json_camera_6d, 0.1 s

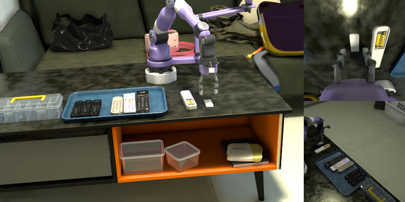R 224 -38 1669, 6 92 39, -100 8 -3, 45. Camera 675, -6 -92 -39
{"arm": {"position": [0.224, -0.038, 1.669], "rotation": [0.062, 0.387, -0.920, -0.996, 0.079, -0.034], "gripper": 0.045}}

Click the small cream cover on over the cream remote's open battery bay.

{"arm": {"position": [0.224, -0.036, 1.669], "rotation": [0.060, 0.387, -0.920, -0.996, 0.079, -0.031], "gripper": 0.045}}
